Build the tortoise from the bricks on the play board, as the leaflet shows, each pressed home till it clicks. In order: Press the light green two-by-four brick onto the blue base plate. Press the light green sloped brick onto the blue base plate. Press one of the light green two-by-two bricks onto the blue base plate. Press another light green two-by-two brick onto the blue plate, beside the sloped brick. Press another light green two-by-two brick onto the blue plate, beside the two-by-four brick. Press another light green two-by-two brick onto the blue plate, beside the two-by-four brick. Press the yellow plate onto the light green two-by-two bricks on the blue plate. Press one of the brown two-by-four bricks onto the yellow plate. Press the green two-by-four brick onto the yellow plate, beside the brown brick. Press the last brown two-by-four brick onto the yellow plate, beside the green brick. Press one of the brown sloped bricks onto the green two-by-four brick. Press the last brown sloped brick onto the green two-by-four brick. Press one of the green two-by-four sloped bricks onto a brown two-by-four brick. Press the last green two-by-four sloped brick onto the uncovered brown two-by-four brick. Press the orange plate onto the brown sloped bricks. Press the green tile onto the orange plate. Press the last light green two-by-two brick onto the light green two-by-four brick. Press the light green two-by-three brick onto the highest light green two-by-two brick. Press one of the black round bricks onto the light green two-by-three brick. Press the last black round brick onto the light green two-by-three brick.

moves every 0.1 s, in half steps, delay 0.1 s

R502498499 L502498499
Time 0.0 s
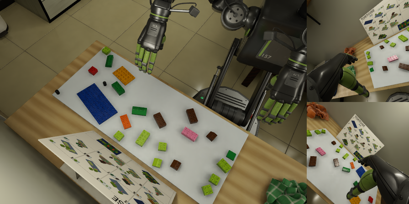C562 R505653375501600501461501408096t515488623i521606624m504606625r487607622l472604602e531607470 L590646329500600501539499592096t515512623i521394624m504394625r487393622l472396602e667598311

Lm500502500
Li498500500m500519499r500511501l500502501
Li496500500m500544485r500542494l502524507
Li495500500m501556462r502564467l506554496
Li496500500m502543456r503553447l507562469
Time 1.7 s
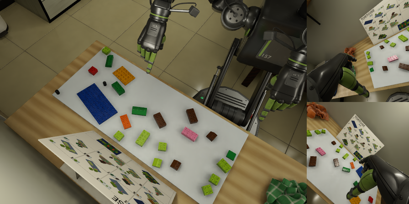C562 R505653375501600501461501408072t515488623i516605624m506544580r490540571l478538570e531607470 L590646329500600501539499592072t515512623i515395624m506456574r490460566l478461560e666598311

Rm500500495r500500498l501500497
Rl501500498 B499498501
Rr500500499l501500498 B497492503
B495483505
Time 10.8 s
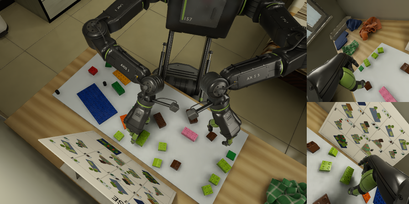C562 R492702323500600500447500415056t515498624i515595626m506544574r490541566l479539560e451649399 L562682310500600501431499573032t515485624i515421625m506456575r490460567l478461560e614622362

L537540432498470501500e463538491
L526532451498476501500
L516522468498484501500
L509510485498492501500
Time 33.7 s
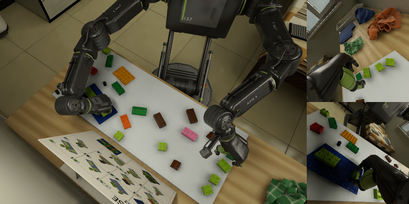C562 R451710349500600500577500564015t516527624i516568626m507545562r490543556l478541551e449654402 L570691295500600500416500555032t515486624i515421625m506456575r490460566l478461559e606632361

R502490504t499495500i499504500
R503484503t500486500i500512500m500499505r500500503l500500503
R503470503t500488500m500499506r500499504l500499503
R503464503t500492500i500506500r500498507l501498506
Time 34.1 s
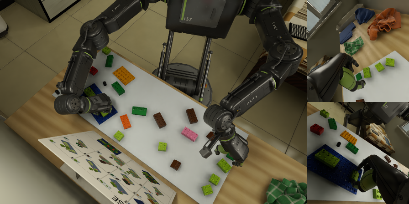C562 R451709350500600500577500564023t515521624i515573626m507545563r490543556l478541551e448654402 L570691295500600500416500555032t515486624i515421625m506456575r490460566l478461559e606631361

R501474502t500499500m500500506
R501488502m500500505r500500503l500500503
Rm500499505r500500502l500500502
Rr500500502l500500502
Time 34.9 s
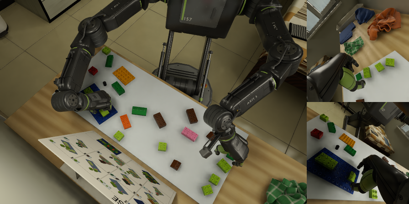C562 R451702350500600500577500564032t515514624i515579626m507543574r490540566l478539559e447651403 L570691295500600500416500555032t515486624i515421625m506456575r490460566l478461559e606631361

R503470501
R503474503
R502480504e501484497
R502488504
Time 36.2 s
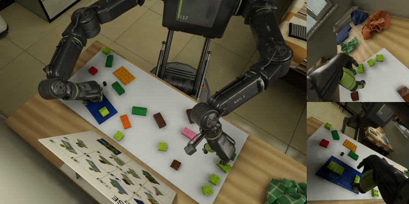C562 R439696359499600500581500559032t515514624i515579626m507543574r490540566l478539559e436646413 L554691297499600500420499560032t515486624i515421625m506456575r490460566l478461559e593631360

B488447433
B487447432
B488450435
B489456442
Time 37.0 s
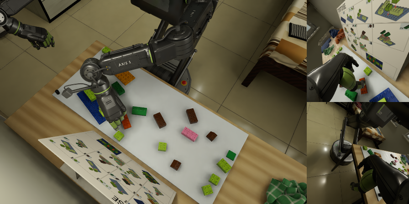C562 R378696425500600499596500528032t515514624i515579626m507543574r490540566l478539559e394646477 L466690328500600500444500583032t515486624i515421625m506456575r490460566l478461559e524631374

hold
hold
hold
hold
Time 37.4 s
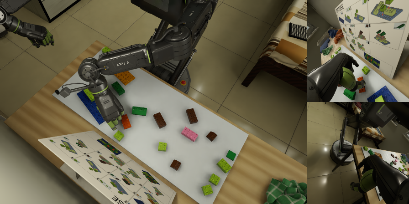C562 R377696427500600500596500527032t515514624i515579626m507543574r490540566l478539559e393646478 L463691329500600500446500584032t515486624i515421625m506456575r490460566l478461559e523631375

hold
hold
hold
R521498502500502500500 L519500493
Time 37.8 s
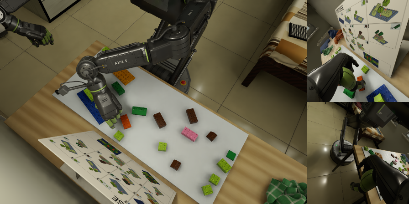C562 R376696428500600500596500527032t515514624i515579626m507543574r490540566l478539559e393646479 L462691330500600500446500584032t515486624i515421625m506456575r490460566l478461559e522631375

R537502505500506500500 L535502486500498500500
R561504509500518500500 L555502477500494500500
R579504510500528500500 L575504468500492500500
R591504511500534500500 L592506460500490500500
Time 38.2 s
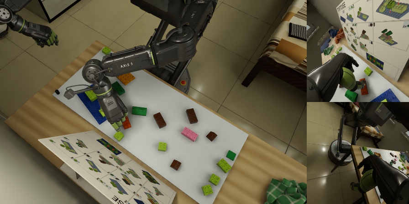C562 R383697429500600500598500521032t515514624i515579626m507543574r490540566l478539559e391648486 L469692327500600500444500583032t515486624i515421625m506456575r490460566l478461559e528631372

R597504510499538498500e488508569 L602508453500488500500e570498481
R600504511499540498500 L605510452500486500500e568496486
R600504511499540498500 L604508452500486500500
R597506510499540498500 L604508454500488500500
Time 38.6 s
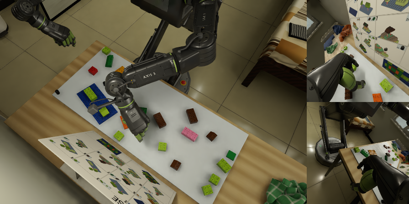C562 R404699431499600500600501494032t515514624i515579626m507543574r490540566l478539559e388650502 L490694317500600500437500578032t515486624i515421625m506456575r490460566l478461559e544631368

R595506511499540498500 L604508454500488500500
R597508510499540498500 L604510454500486500500
R597508510499538498500 L604508452500486500500e552502503
R595510511499536498500 L604508452500488500500
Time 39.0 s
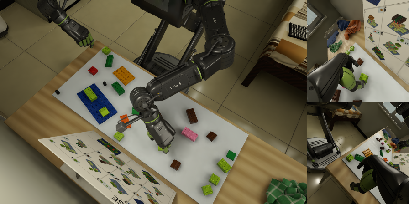C562 R425701433499600500593501464032t515514624i515579626m507543574r490540566l478539559e388651511 L512696306500600500430500571032t515486624i515421625m506456575r490460566l478461559e558633367

R589510512500532500500e499494503 L602508453500488500500
R568510509500526500500e500500496 L603510455500488500500
R546508505499518498500e500504496 L604510454498488501500
R524506504 L602508453497486499500
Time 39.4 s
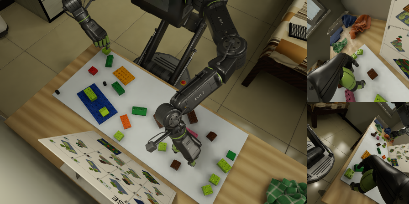C562 R443703435499600501583501444032t515514624i515579626m507543574r490540566l478539559e388651513 L535698296500600501423499564032t515486624i515421625m506456575r490460566l478461559e568634367

L599508457499486498500
L590508461500488500500
R499498503500502500500 L579510466500490500500
L555508475
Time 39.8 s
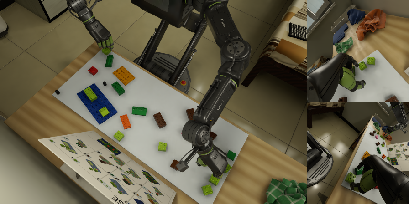C562 R446704436500600500580500441032t515514624i515579626m507543574r490540566l478539559e388652512 L557701285500600500417499556032t515486624i515421625m506456575r490460566l478461559e571638368

L533504485497496499500
L517502494
L508500498
L503498501500500500500
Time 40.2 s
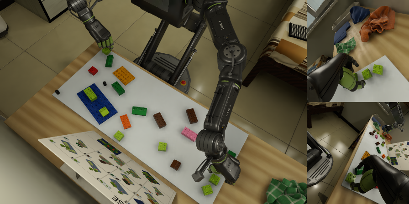C562 R446704436500600500580500440032t515514624i515579626m507543574r490540566l478539559e388652512 L565703281500600500415500553032t515486624i515421625m506456575r490460566l478461559e569641367

hold
hold
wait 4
R496500502
L499496503
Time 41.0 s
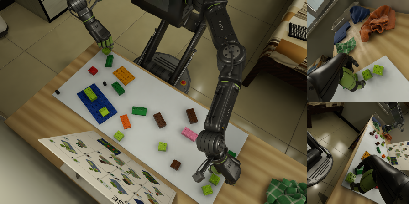C562 R446704436500600500580500440032t515514624i515579626m507543574r490540566l478539559e388652512 L566703281500600500416500553032t515486624i515421625m506456575r490460566l478461559e569642367

R497500503
hold
hold
L495512498
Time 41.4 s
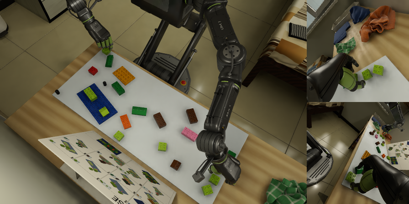C562 R445704436500600500580500440032t515514624i515579626m507543574r490540566l478539559e388652513 L566703281500600500415500553032t515486624i515421625m506456575r490460566l478461559e569641367

L490526492
L492530493
L497528499
R501498502 L501522502
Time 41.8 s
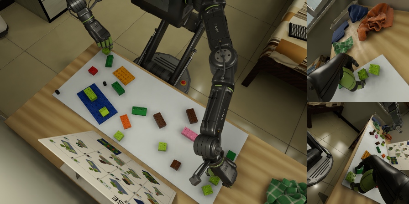C562 R445704436500600501580500440032t515514624i515579626m507543574r490540566l478539559e388652513 L564708279500600500415500553032t515486624i515421625m506456575r490460566l478461559e564645367

L502516504
L500508504
hold
hold
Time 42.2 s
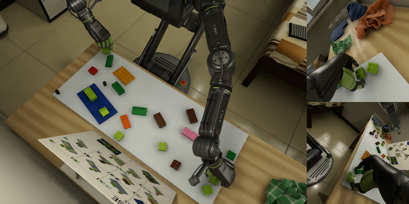C562 R446704436500600500580500440032t515514624i515579626m507543574r490540566l478539559e388652513 L564712280500600500416500554032t515486624i515421625m506456575r490460566l478461559e562648367

hold
Lt500495500i500505500
hold
L501498502t500495500
Lt500496500i500505500
Lt500496500i500505500
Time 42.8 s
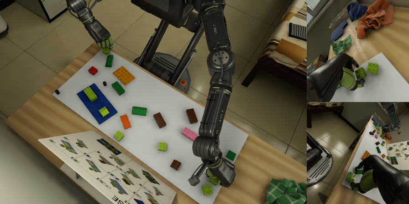C562 R446704436500600500580500440032t515514624i515579626m507543574r490540566l478539559e388652513 L564712279500600500416500553026t515481624i515425625m506456575r490460566l478461559e562648367

Li500505500
Lt500496500i500505500
Lt500496500i500505500
Lt500496500i500505500
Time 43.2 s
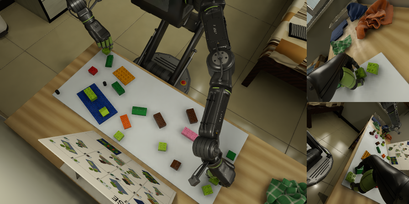C562 R446704436500600500580500440032t515514624i515579626m507543574r490540566l478539559e388652513 L564712279500600500416500554019t515478624i516430626m506456575r490460566l478461559e562648367

Lt500499500i500502500
Lt500494499i500506498m500500498r500500499
Lt501489497i501512496m500500497r500500497l501500497
Lt501486497i502514496m500500497
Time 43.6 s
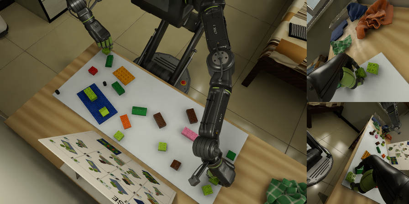C562 R446704436500600500580500440032t515514624i515579626m507543574r490540566l478539559e388652513 L564712279500600500416500554017t515476625i515433625m506456574r490460565l478461559e562648367

Lt501486496m500500497r500500497
Lt501485497i502513497m500500497r500500497l501499498
Lm500500497l501499498
Lt501486497i501514496m500500497r500500497l501499498
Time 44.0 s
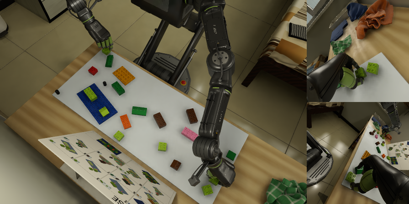C562 R446704436500600500580500440032t515514624i515579626m507543574r490540566l478539559e388652513 L564712279500600500416500554015t515475624i516433625m506456570r490460562l479460556e562648367

Lm500500497r500500497l500500498
hold
Lm500500497r500499497l500500498
hold
Lm500500497l500499498
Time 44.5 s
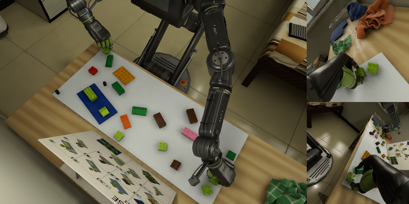C562 R446704436500600500580500440032t515514624i515579626m507543574r490540566l478539559e388652513 L564712279500600500416500554015t515475624i515433625m506456566r490460558l479460553e562648367

hold
Lm500499498r500499499l500499499
hold
L497488503
L494472507r499498499l500499500
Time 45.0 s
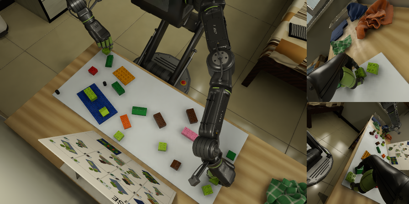C562 R446704436500600500580500440032t515514624i515579626m507543574r490540566l478539559e388652513 L564712279500600500416500554016t515475624i515433625m506455563r490458556l478459551e562648367

Re500500500 L481458515500502500500e527462501
L463450530500506500500
L442448546500506500500
L423454557500508500500
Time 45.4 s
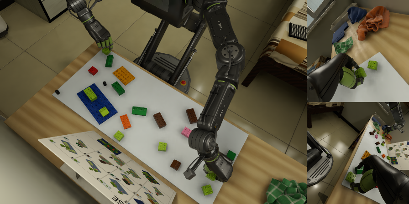C562 R446704436500600500580500440032t515514624i515579626m507543574r490540566l478539559e388652513 L558703284500600500417500556016t515475624i515433625m506455563r490457556l478458551e568641367

L411462565500508500500
L407472567500508500500e499472503
L406480569502508499500e481476498
L405484570502508499500e474486496
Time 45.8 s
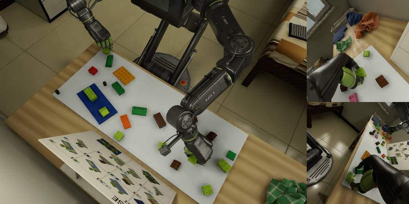C562 R446704436500600500580500440032t515514624i515579626m507543574r490540566l478539559e388652513 L542697296500600499420500560016t515475624i515433625m506455563r490457556l478458551e572634368

L406488569500508500500e472490497
L406490568501508502500e463492495
L406494568503508501500e452492496
L406498568500508500500e446494496
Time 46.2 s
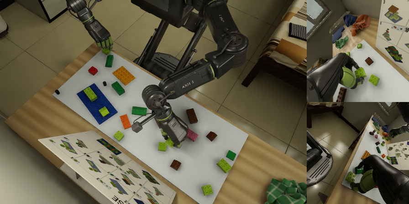C562 R445704436500600500580500440032t515514624i515579626m507543574r490540566l478539559e388652513 L519694312500600500424500565016t515475624i515433625m506455563r490457556l478458551e566631368

L406498569500508500500e442496498
L408500569500508500500e434498500
L408504569500506500500t500486496e431502503
L408508569502508499500e424506506
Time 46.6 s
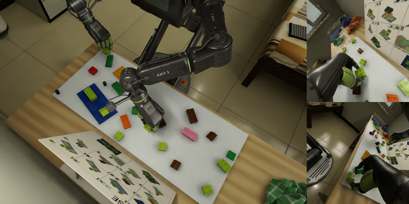C562 R445704436500600500580500440032t515514624i515579626m507543574r490540566l478539559e388652513 L498695327500600499428501569016t515475624i515433625m506455563r490457556l478458551e554630367

L407510567503508501500e424508511
L407512567501508502500e419510515
L409516566500508500500
L410520568500508500500
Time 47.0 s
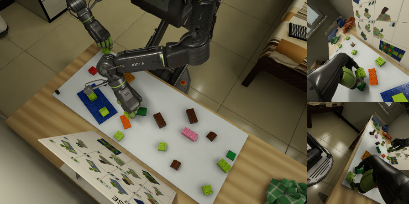C562 R445704436500600500580500440032t515514624i515579626m507543574r490540566l478539559e388652513 L477698342500600500432500573016t514475624i515433625m506455563r490457556l478458551e537631369

L416524563501506502500
L428530553501506502500
L448530539500506500500e444518528
L470526525
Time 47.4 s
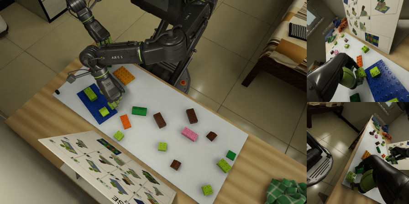C562 R445704436500600500580500440032t515514624i515579626m507543574r490540566l478539559e388652513 L460704355500600500436500577016t514475624i515433625m506455563r490457556l478458551e520637376

L487518510499502503500
L499510503
L503504501
L503500501500500500500
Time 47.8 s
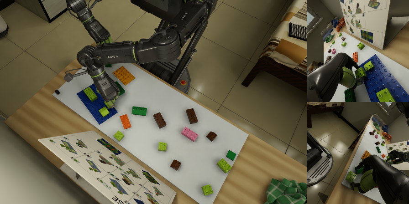C562 R445704436500600500580500440032t515514624i515579626m507543574r490540566l478539559e388652513 L457708357500600500437500577016t514475624i515433625m506455563r490457556l478458551e515639378

hold
hold
hold
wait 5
L505500497
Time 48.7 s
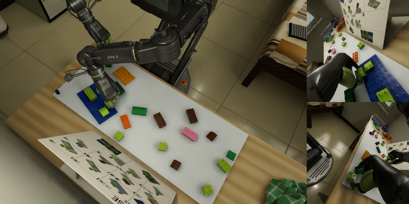C562 R445704436500600500580500440032t515514624i515579626m507543574r490540566l478539559e388652513 L457708357500600500437500578016t514475624i515433625m506455563r490457556l478458551e515639378

hold
hold
hold
L497504499500498500500
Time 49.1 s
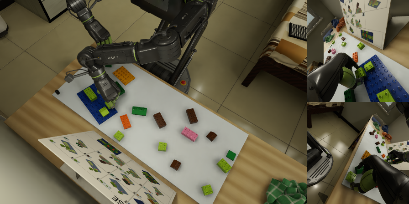C562 R445704436500600500580500440032t515514624i515579626m507543574r490540566l478539559e388652513 L457708357500600500437500577016t514475624i515433625m506455563r490457556l478458551e515639378

L491510495500496500500
L494512496
L499508498
hold
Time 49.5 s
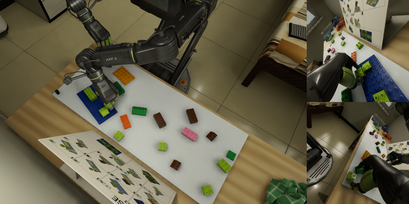C562 R445704436500600500580500440032t515514624i515579626m507543574r490540566l478539559e388652513 L456710356500600500435500576016t514475624i515433625m506455563r490457556l478458551e513641379

L503504501
hold
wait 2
L499500503500498500500
L495498504
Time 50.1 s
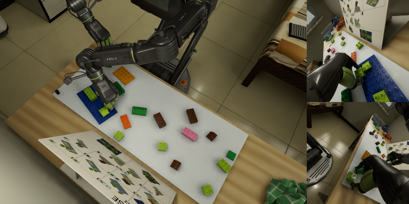C562 R445704436500600500580500440032t515514624i515579626m507543574r490540566l478539559e388652513 L456710356500600500435500576016t514475624i515433625m506455563r490457556l478458551e513641379

L497500503500498500500
hold
Lt503486497
L504498500
hold
